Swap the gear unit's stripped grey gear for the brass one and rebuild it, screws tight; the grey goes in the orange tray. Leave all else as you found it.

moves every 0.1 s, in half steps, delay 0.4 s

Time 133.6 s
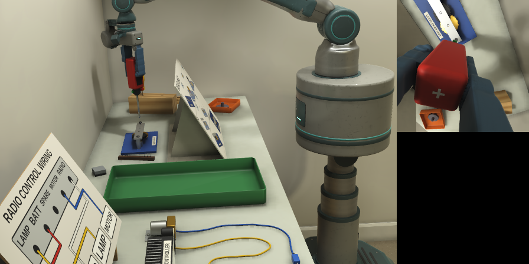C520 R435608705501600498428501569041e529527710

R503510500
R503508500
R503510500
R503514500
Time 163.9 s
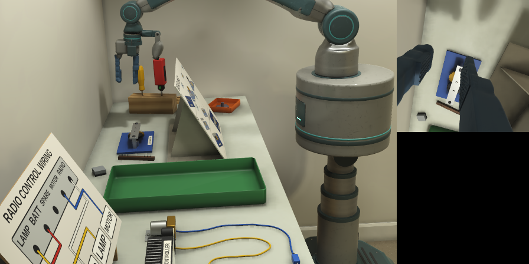C520 R434617722488599501599512505042e531525718

R558428494502500548500
R556430490501498538500
R548436487501500524500
R530454485500500508500
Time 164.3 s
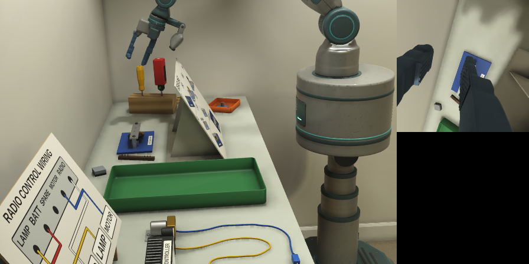C520 R444600723453588503588547506042e553496717

R516470484498498494500
R508486490498498490500
hold
hold
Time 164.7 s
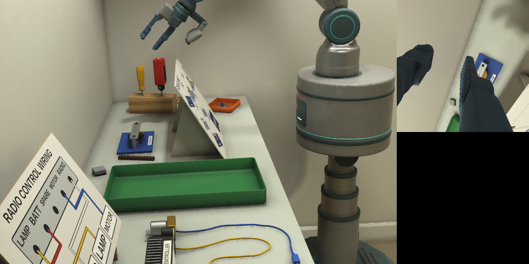C520 R454587721433574504574567507042e574482715

hold
hold
hold
hold
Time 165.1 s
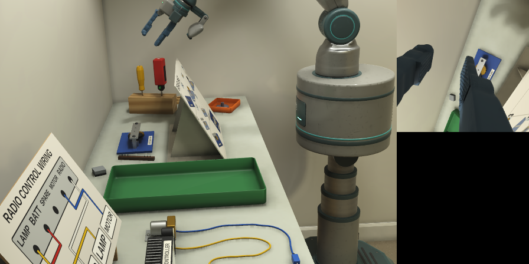C520 R456583719436577502577564507042e577480715

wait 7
R502496498
hold
hold
hold
hold
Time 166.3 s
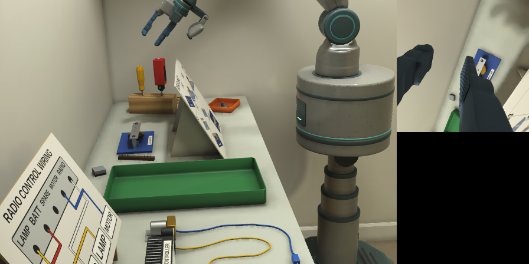C520 R456583719436577502577564507042e577480715

done
